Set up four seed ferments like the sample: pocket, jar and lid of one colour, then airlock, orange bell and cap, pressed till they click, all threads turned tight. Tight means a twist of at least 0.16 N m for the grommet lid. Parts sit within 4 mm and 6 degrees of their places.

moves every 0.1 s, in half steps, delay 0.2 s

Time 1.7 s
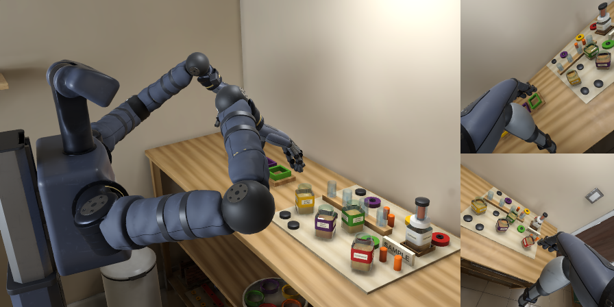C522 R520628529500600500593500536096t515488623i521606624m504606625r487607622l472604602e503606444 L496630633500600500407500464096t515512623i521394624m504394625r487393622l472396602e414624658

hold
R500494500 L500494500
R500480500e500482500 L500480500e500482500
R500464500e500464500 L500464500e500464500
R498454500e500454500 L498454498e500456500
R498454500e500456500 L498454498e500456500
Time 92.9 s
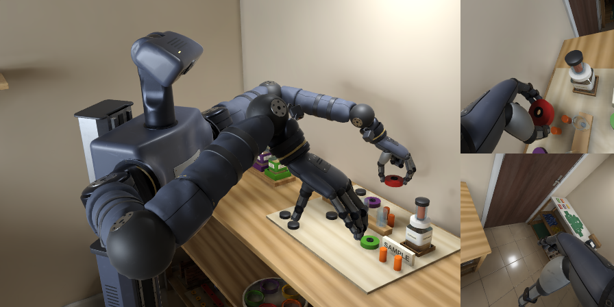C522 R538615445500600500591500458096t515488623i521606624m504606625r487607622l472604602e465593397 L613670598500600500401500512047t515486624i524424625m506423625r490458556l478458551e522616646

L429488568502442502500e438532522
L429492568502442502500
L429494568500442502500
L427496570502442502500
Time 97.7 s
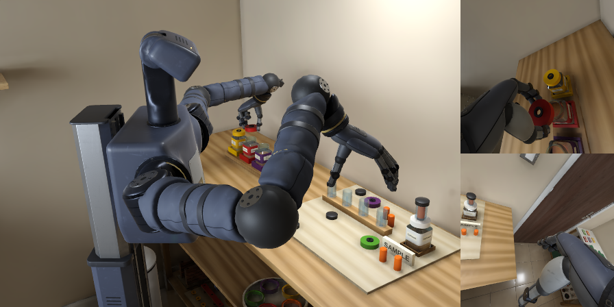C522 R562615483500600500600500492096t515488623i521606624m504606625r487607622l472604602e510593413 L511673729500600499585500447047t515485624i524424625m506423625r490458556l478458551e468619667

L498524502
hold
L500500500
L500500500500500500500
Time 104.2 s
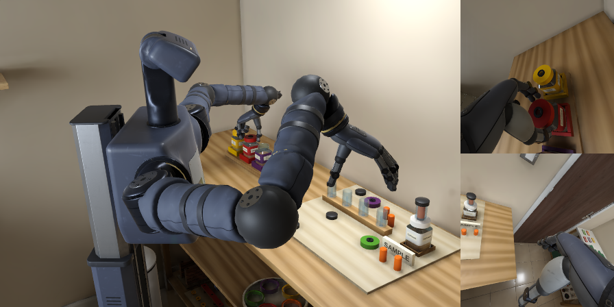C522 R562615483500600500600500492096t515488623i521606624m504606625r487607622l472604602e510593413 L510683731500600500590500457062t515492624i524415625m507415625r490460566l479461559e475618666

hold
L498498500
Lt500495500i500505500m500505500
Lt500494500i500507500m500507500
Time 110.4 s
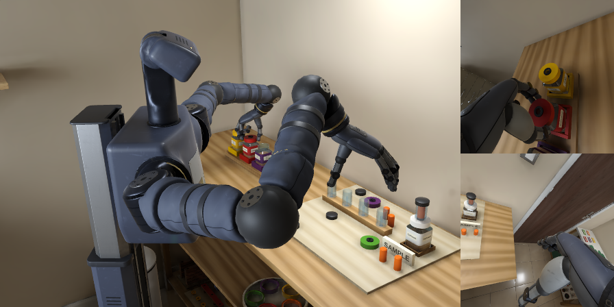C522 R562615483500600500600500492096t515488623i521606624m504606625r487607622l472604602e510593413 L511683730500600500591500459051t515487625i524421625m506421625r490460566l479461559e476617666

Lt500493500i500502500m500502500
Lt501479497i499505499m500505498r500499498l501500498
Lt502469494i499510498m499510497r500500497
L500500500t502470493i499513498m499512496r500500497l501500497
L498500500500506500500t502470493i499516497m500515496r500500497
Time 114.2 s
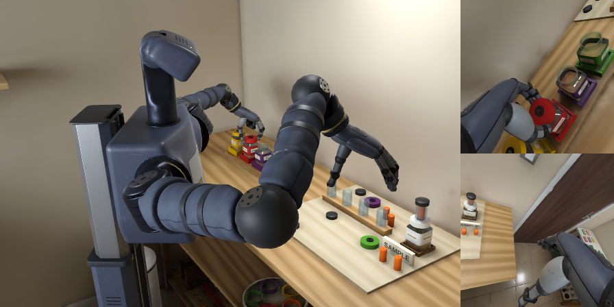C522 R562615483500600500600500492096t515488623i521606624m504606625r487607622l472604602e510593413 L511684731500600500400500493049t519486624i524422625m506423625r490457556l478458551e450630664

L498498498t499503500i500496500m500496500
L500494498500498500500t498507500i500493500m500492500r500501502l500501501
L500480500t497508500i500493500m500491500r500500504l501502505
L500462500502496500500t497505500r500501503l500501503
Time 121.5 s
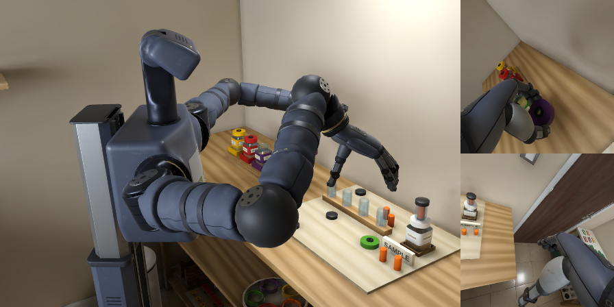C522 R562615483500600500600500492096t515488623i521606624m504606625r487607622l472604602e509593413 L558674676500600500535500406047t515486624i524424625m506423625r490458556l478459551e486615664

L412480580500460502500
L412480582502460500500e447508505
L412484580502460500500e454512502
L419508573500462500500e466510499
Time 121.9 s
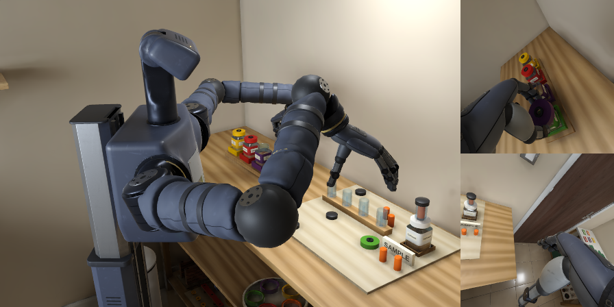C522 R562615483500600500600500492096t515488623i521606624m504606625r487607622l472604602e509593413 L541670692500600500558500418047t515486624i524424625m506423625r490458556l478459551e476615666

L432532562500466500500e480504498
L460548537502476502500e496500498
L485550513502486502500e508500497
L498532502500494500500e508502499
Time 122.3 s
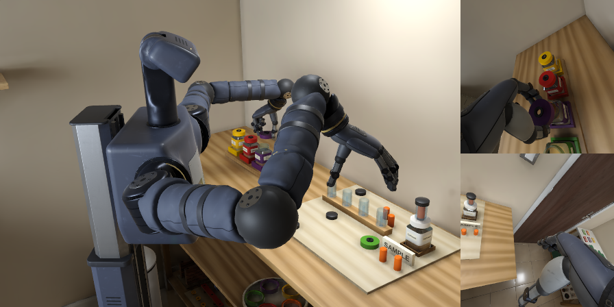C522 R562615483500600500600500492096t515488623i521606624m504606625r487607622l472604602e510593413 L523673709500600500580500440047t515486624i524424625m506423625r490458556l478459551e468617667

hold
hold
hold
hold
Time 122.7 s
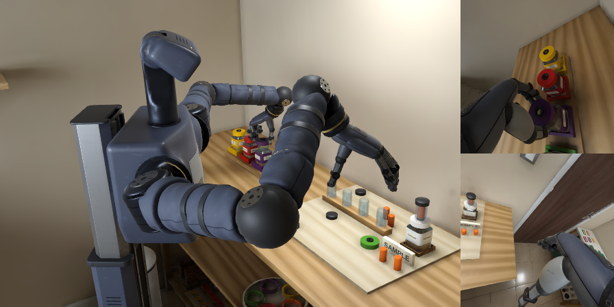C522 R562615483500600500600500492096t515488623i521606624m504606625r487607622l472604602e510593413 L522679710500600500582500443047t515486624i524424625m506423625r490458556l478459551e469617667

L502504498
L502508498
L500512498
L500512498
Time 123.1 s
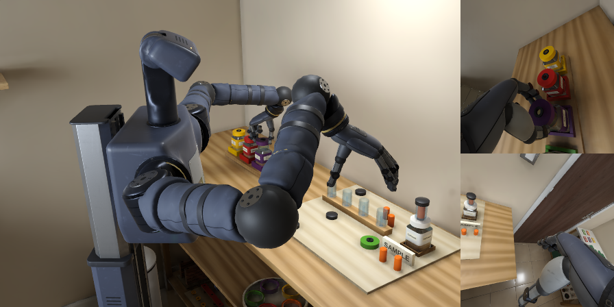C522 R562615483500600500600500492096t515488623i521606624m504606625r487607622l472604602e510593413 L522679710500600500582500443047t515486624i524424625m506423625r490458556l478459551e469617667

L500510500
L500510500
L500510500
L500510500
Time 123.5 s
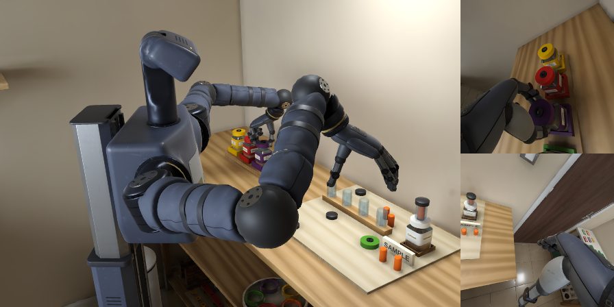C522 R562615483500600500600500492096t515488623i521606624m504606625r487607622l472604602e510593413 L522682709500600500582500443047t515486624i524424625m506423625r490458556l478459551e470617667

hold
L500500500
hold
hold
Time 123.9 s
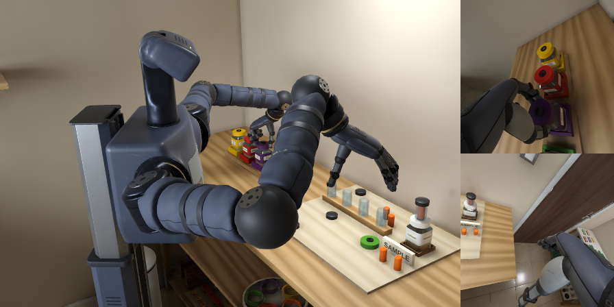C522 R562615482500600500600500492096t515488623i521606624m504606625r487607622l472604602e510593413 L522682709500600500582500443047t516486624i524424625m506423625r490458556l478459551e470617667

hold
hold
hold
L500502500500522500500
L500502500500550500500
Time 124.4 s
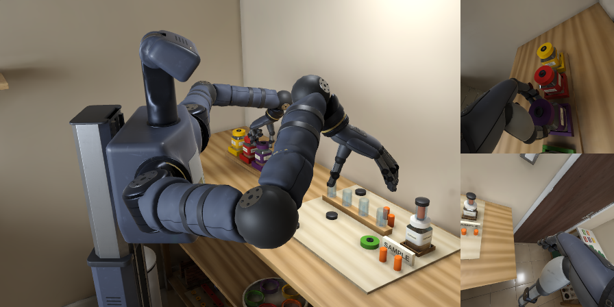C522 R562615483500600500600500492096t515488623i521606624m504606625r487607622l472604602e510593413 L522682710500600500582500443047t515486624i524424625m506423625r490458556l478459551e470617667

L500502500500574500500
L500504502500592500500
L500504502500600500500e407504487
L500504502500602500500
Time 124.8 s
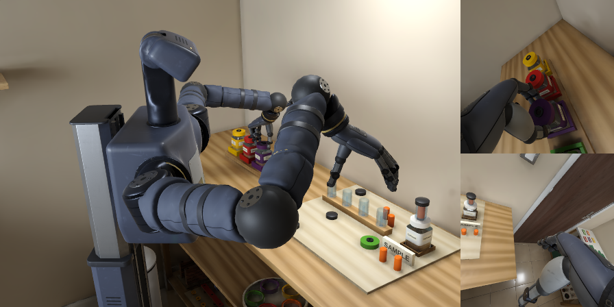C522 R562615483500600500600500492096t515488623i521606624m504606625r487607622l472604602e510593413 L522682710500600500553500415047t516486624i524424625m506423625r490458556l478459551e462617667

L502504500500602500500
L502504500500600500500
L502504500500592500500e442498481
L502504500500586498500
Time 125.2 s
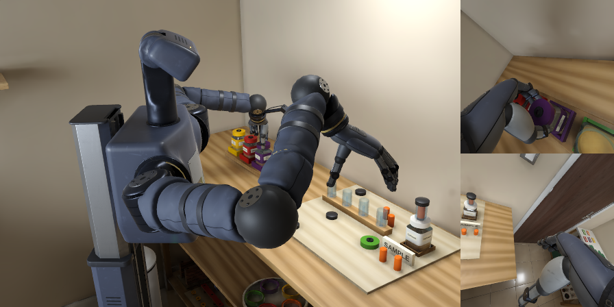C522 R562615483500600500600500492096t515488623i521606624m504606625r487607622l472604602e510593413 L523682710499600500472500404047t516486624i524424625m506424625r490458556l478459551e440617663

L500504500498580498500
L500504500500572500500
L502504500500566500500
L500502500500566500500t501470493i497517496m501514496r500499500
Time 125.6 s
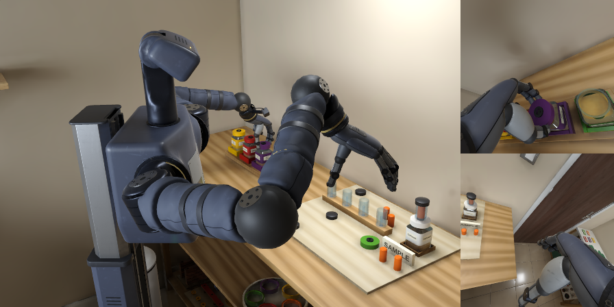C522 R562615483500600500600500492096t515488623i521606624m504606625r487607622l472604602e510593413 L523683710500600500424500435047t516486624i524424625m506424625r490458556l478459551e434615661

L500504500500568500500
L500504500500570500500e518546504
L500504500498576500500
L500504498498586500500
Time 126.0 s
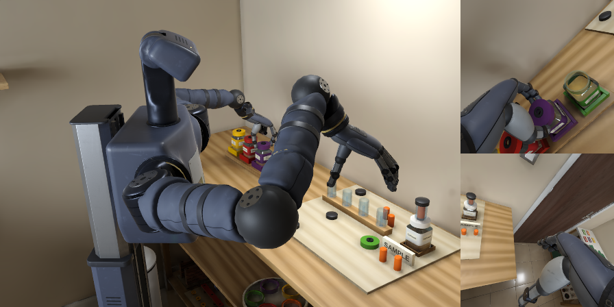C522 R562615482500600500600500492096t515488623i521606624m504606625r487607622l472604602e509593413 L523683710500600501402500480047t516486624i523424625m507424625r490457556l478459551e436621661

L500504498500594500500
L500504498500598502500
L500504498500594502500i499516497m500514497
L500504498500578500500
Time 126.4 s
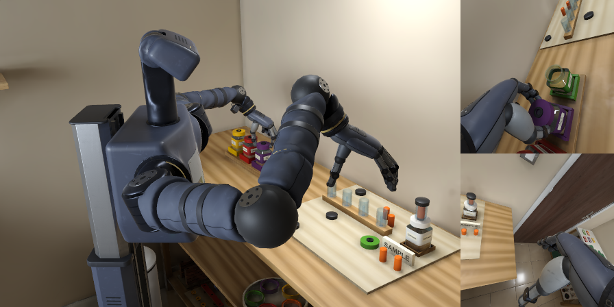C522 R562615483500600500600500492096t515488623i521606624m504606625r487607622l472604602e509593413 L523683709500600500411500545047t515486624i523424625m507424625r490457556l478459551e452625665

L498502500500566502500
L498502500500556502500
L500502500500534502500
hold
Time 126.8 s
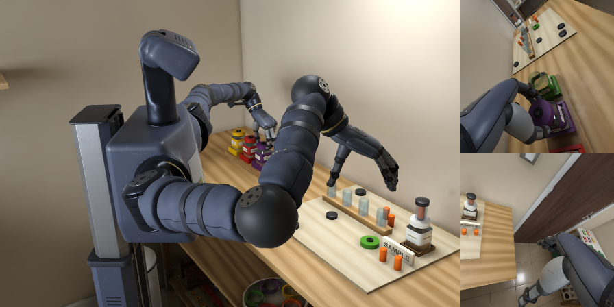C522 R562615483500600500600500492096t515488623i521606624m504606625r487607622l472604602e509593413 L523683709501600500445500583047t515486624i523424625m507424625r490457556l478459551e475618666

hold
Lt501471494i498514498m499513497
Lt500486498i499507499m500506499
L500502500500498502500t500501500i500500499m501500500
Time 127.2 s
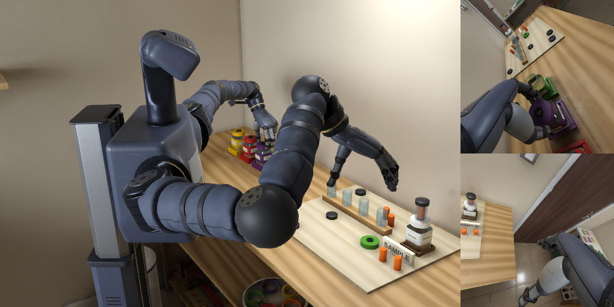C522 R562615483500600500600500492096t515488623i521606624m504606625r487607622l472604602e509593413 L523683709500600500449500586047t515486624i524424625m507424625r490457556l478459551e479617666

L500504500500492502500t500502500i500499500m500499500
L498504500500482500500t500502500i500497500m500497500
L498504500500460500500t500503500i500496500m500496500e413526506
L500502500500438500500t501505500i500493500m500493500r500501502l500501501
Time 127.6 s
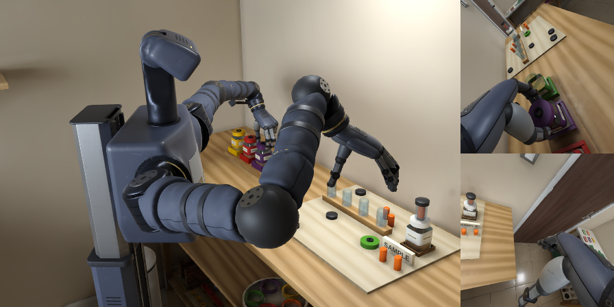C522 R562615483500600500600500492096t515488623i521606624m504606625r487607622l472604602e509593413 L523683709500600500444500583053t515490624i524422625m507422625r490457556l478459551e475618666

L500496502502424500500m499494500r500503504l500501503
L500496502502410500500t500501500r500502506l501502506
L500496502500400498500t499498500r500500504l500500504
L500496500500404498500i500499500r500500503l500500502
